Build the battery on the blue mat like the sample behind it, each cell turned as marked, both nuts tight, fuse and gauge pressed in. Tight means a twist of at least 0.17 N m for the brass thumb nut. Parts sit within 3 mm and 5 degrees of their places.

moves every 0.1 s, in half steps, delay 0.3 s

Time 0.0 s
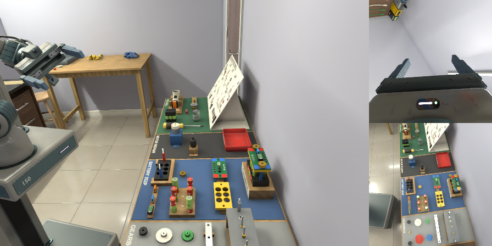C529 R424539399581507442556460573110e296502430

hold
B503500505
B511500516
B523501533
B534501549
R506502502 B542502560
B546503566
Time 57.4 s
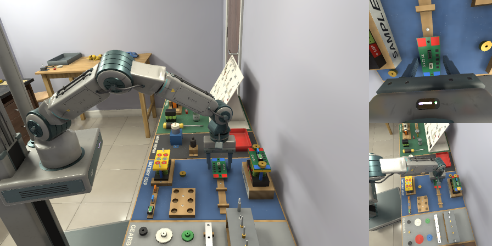C529 R524651437500600500400500505065e451549419

R500500500
hold
hold
hold
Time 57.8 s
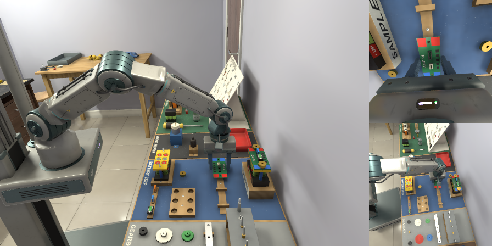C529 R524651437500600500400500505051e451549419

R500500500500500500494
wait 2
R500484500
R497464500500496500500
R489436501500482500500
R477420500500464500500
R463428499500440500500e457456474
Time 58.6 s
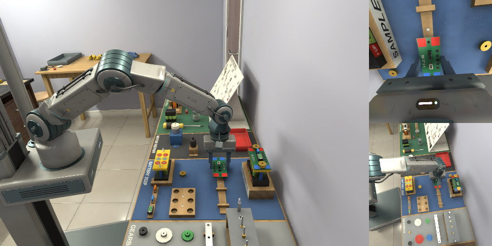C529 R524649437500600500400500505051e450549419

R453450499502422501500
R450470499502416501500
R449482501500414500500
R448490503500412500500e464484468
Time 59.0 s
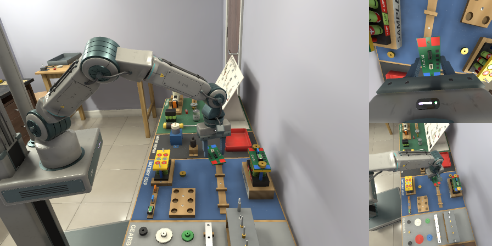C529 R519636437501600499402501478051e443540416

R449496501499412502500e468492463
R449498501499412502500e470494464
R448498503500412500500
R449500501500412500500
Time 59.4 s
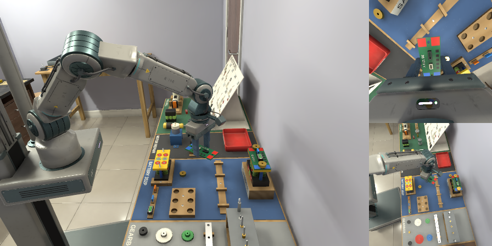C529 R507631437501600499442500418051e434534410

R449500501500412500500e468498466
R448500503502412501500e469504461
R449500501502412501500e468504463
R449500501500412500500e470506464
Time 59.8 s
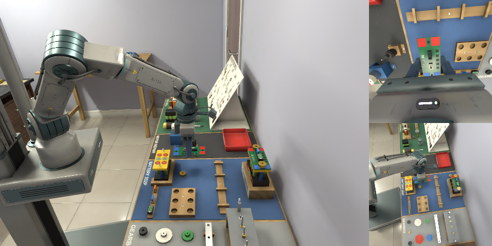C529 R495631438501600499505499400051e427532403

R448500503498412499500e470508464
R448500503500412500500e470510464
R449500501500414500500e471514462
R452500501500418500500e472516464
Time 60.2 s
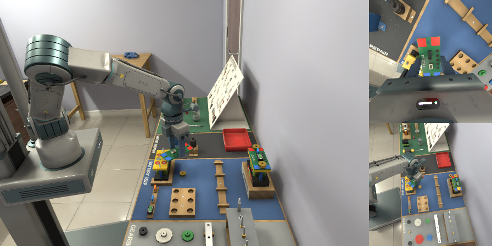C529 R484632438501600499566499425051e420533394

R456502502500426500500e477516467
R472508501500452500500
R487512500500478500500
R496510502
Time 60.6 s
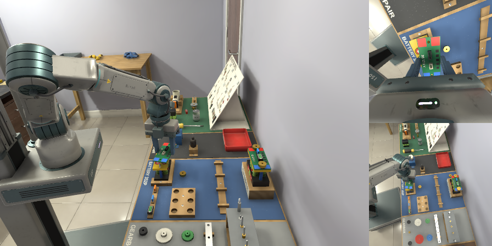C529 R473632438501600500598499478051e413535386

R499504502500498500500
R500500500
hold
hold
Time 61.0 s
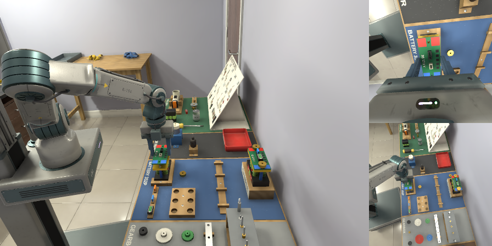C529 R470634438501600500600499495051e412537383

R500502500499500502500
R499506502
R500510503
R500510500
R500510500
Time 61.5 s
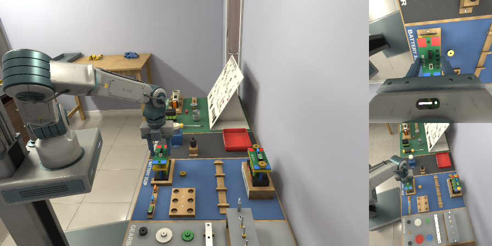C529 R470634438500600499600500495051e413538384

R500512500
R500514500
R500512500
R499506502
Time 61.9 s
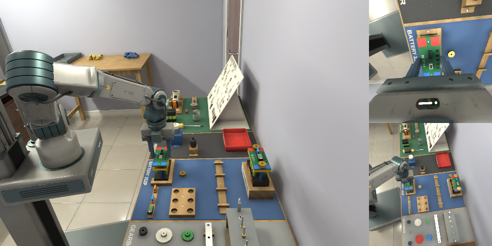C529 R470637438500600499600500495051e414538384

hold
R500500500
hold
R500500500500500500511
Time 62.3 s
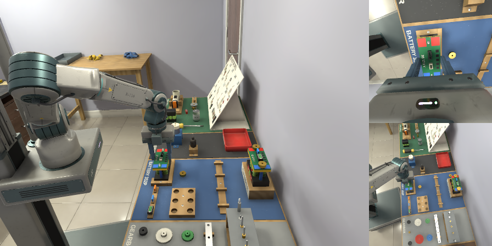C529 R470639438500600499600500495051e415539384

R500500500
hold
hold
R500498500
R500486500
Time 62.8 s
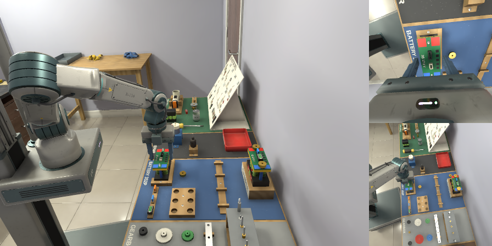C529 R470639438500600499600500495062e415539384

R500472500
R504462498501508498500e480488500
R508462496502520497475
R516474495506538495500
R524490495508556493500
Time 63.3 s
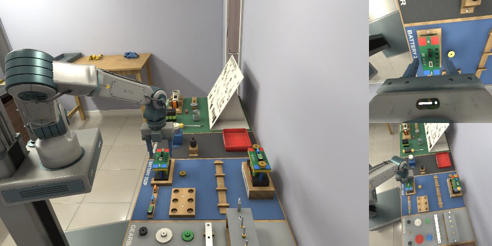C529 R470635439500600499600500495062e414538384

R528498493507564490500e491480516
R527500491507564490500
R526500489507564490500
R526500492507566490500
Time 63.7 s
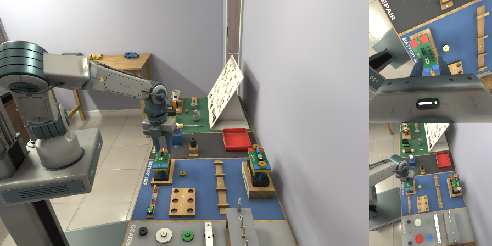C529 R474630437505600503593496462037e410534386

R528502493509566489500
R526502492510564490500e501476531
R526506492509564492500e506480532
R527510491507564490500e512480540
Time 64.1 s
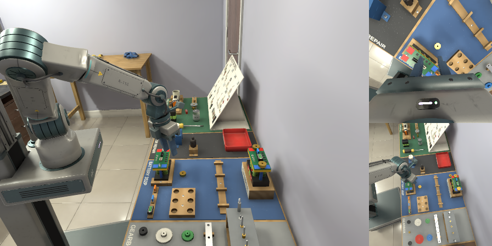C529 R479630436514599503568493427037e408528391

R528518493507564490500e520480543
R525528494507560490500e530488543
R519552495506546492500e542502534
R511570496504530495500e552516525
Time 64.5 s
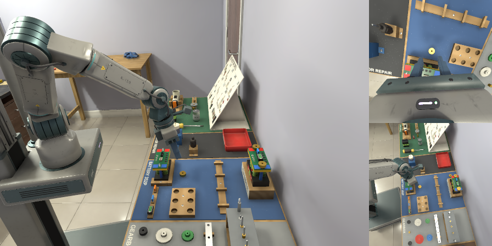C529 R485632434523597501525495403037e410523399

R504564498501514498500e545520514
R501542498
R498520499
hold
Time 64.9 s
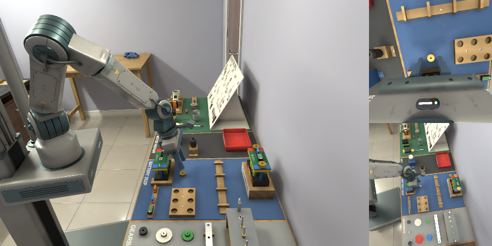C529 R490644432528596496489499401037e419524406

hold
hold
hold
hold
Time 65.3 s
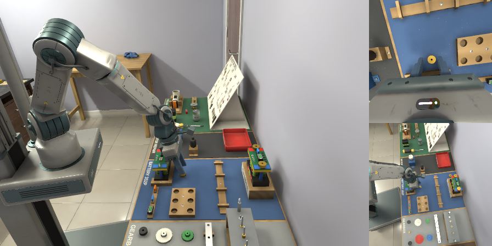C529 R490648432528596496489499401037e423526407

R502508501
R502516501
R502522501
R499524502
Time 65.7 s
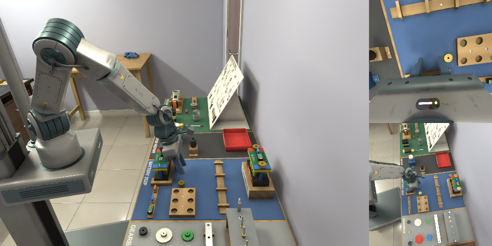C529 R490647432528596495489499401037e423526407

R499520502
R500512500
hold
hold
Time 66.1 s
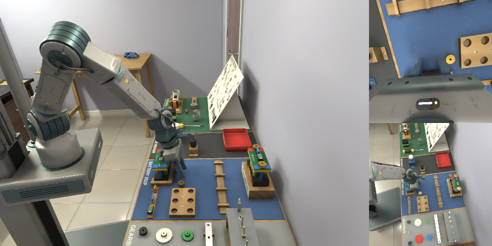C529 R490652433528596496489499401037e426528408

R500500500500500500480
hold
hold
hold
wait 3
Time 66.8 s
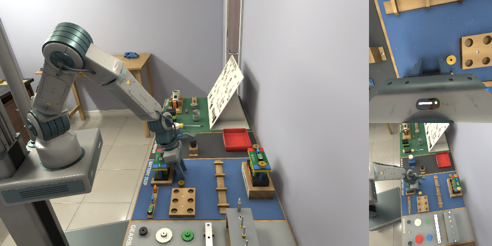C529 R490653432528596495489499401037e427529408

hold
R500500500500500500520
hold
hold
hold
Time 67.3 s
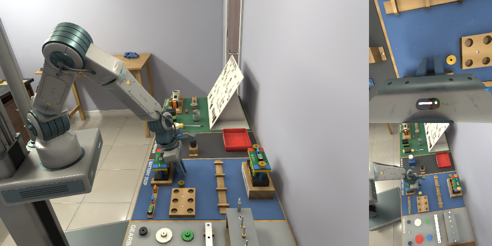C529 R490653432528596495489499401017e427529408

R500490500
R500476500
R500466500
R500464500
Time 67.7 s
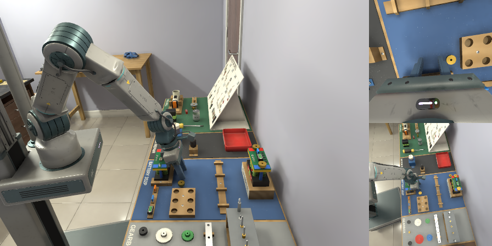C529 R490653432528596496489499401037e427529408

R500476500
R500498500
R500510500
hold
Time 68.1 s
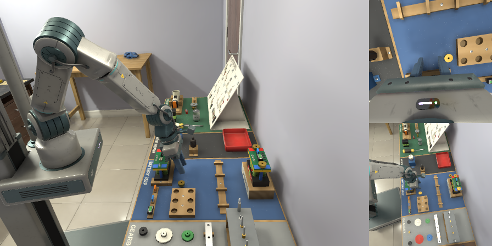C529 R490646433528596495489499401037e423526408

hold
hold
hold
R500492497500492497500
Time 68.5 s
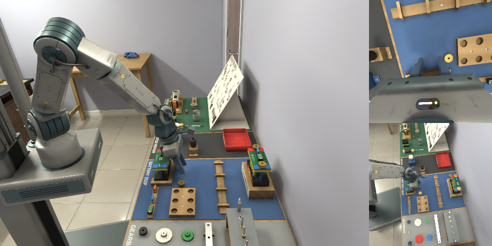C529 R490647432528596496489499401037e423526408

R499486492501482496492e480498477
R499488489504472495500e475506461
R498494486504466495500e475512453
R498498486502464494500e473518449
R498498486503464492500
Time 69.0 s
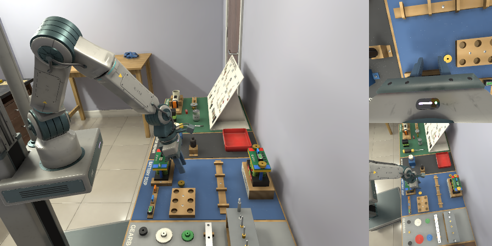C529 R490646432530595497495499400030e421525406

R498500486503462492500
R498500486503462492500
R500500487505462494500
R498500486505464494500
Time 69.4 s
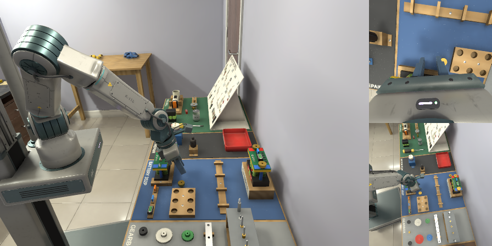C529 R490645429533594508521501402029e415529395

R498500486503464492500
R498500486503462492500e470566434
R498500486502462494500e471574435
R498502486502462494500e474572445
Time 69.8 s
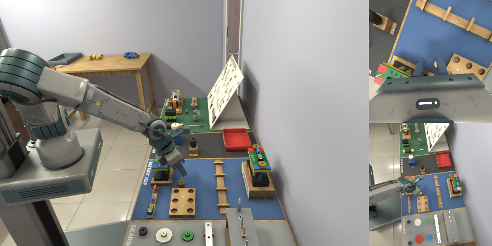C529 R489645426533592520548502412029e408539381

R499502489503462492500
R499502489503464492500
R499508489502474494500
R499514494502484497500
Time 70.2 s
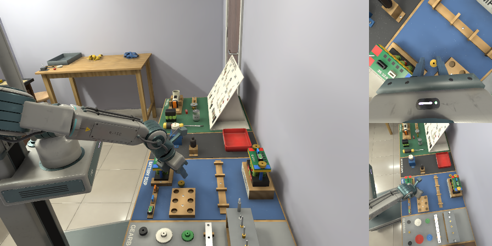C529 R489646423530590531571501429029e402553367

R500510497
R500504500500498500500
hold
hold
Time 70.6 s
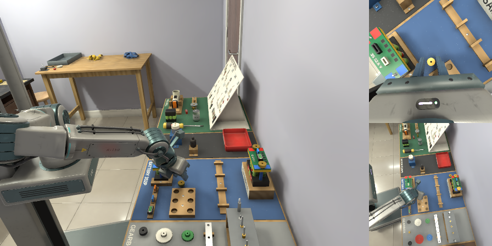C529 R488647421526589538583499444029e399564362

R500508500
R500516500
R500522503
R499524502
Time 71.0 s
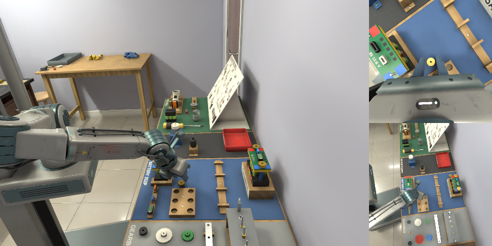C529 R488648421526588539584499446029e400565361

R499520502
R500512500
hold
hold
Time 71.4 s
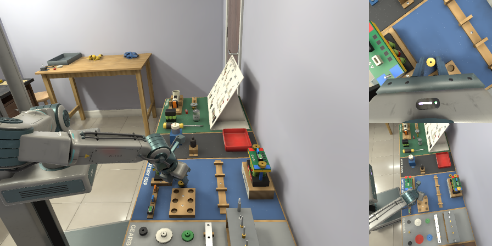C529 R488652421526588539584499446029e401566361

R500500500497500500488
hold
R502500501500500500500
R500500500
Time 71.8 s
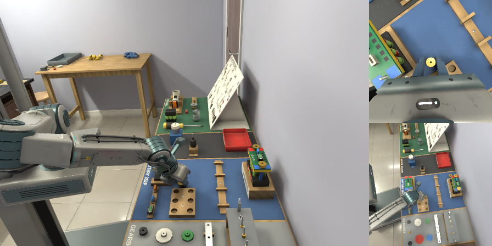C529 R488654421526588539584499446029e401567361

hold
hold
R500482500e494500498
R500462500
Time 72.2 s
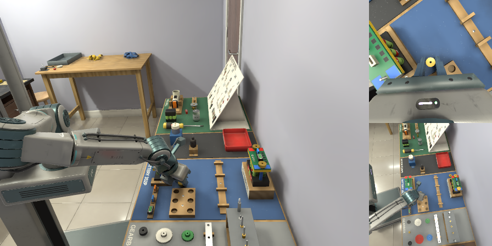C529 R488654421526589539584499446024e402567361

R499434502500502500500
R498412506500506500500
R492416514500518500500
R487436520500530500500e474428531
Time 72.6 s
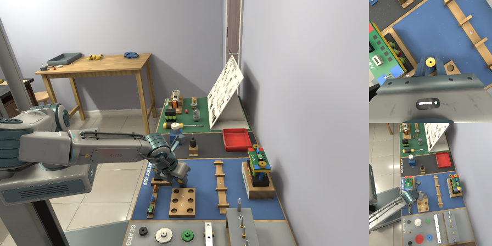C529 R488650421526589538584499446024e400566361

R486456525500536500500e478424539
R486470525502536501500e485418549
R486480525503536500500e491414561
R486486525501538498500e497412573
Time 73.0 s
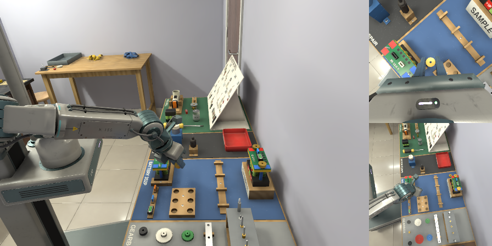C529 R487633424531589534576499435024e395551366

R486490525500538500500e503410588
R485492526500538500500e508412604
R485496526500538500500e512416620
R485498526499538502500e516424633
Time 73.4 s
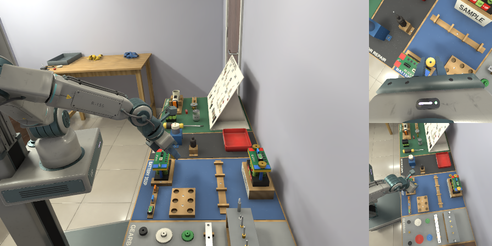C529 R484628429540588525555499417024e393533379

R486498525499538502500e514434642
R486500525500538500500
R485498526500538500500e507464626
R485496526500538500500e500478596
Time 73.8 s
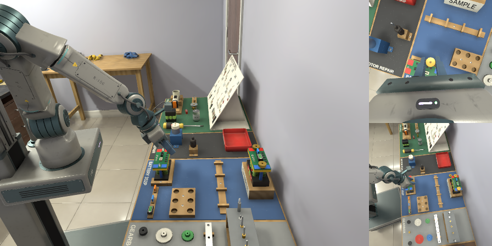C529 R481627434545588512529498404024e395514405

R485498523502540501500
R486500525503540500500
R486502525500538500500
R485500526500538500500
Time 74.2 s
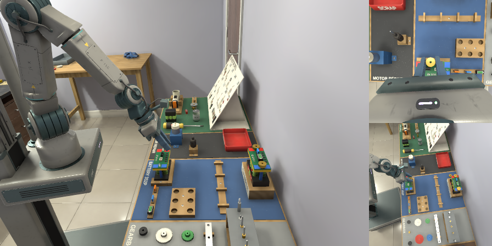C529 R478626440548588499501498400024e397506432

R485500526500540500500
R486502525500536500500
R491508518500526500500
R496514509500514500500
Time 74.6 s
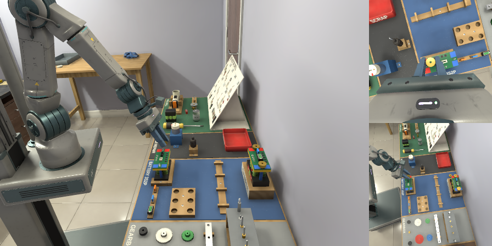C529 R475626445546587486472499404024e397505439

hold
R499504502500502500500
R499500502
hold
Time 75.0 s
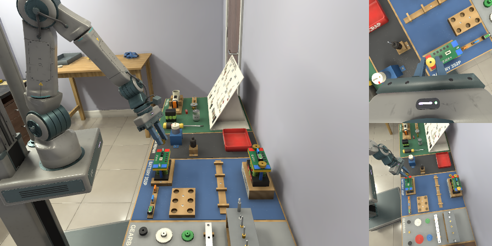C529 R472628449543587477454499411024e401506441

hold
R500508500
R500514500
R500516500
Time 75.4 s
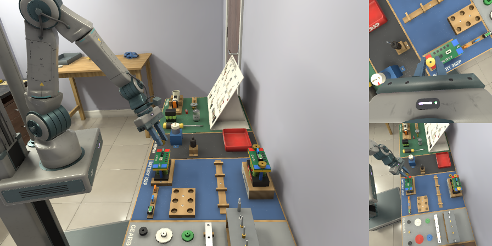C529 R472628450543587476453499412024e402506441

R500514500
R500512500
R500512500
R498510499
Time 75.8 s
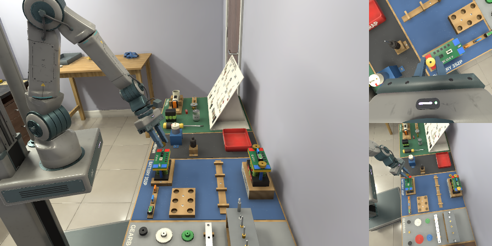C529 R472631450543587476453499412024e404507440

R500510500
R500506500
hold
hold
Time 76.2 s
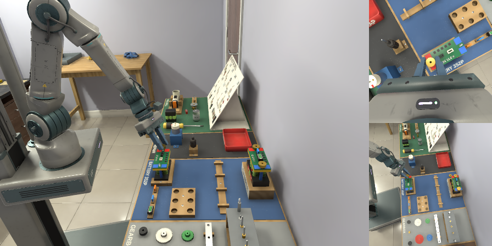C529 R472633450543587476453499412024e407508439

R499500502500500500510
R499500502500500500508
hold
hold
